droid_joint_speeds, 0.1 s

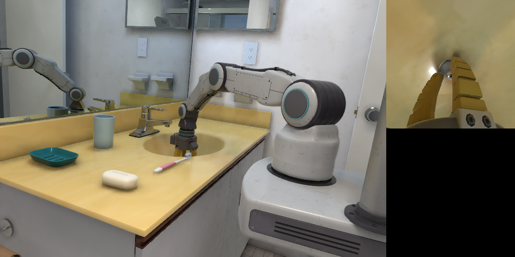R joints 38 78 53 49 -8, 498 -345 616, 0 0 -100, -50 -87 0, 34. Torso joints 374. Camera 71 683 1022, 36 -91 -20, -92 -38 9

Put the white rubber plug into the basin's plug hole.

[0.00, -0.22, 0.19, 0.03, 0.00, 0.67, 0.001]
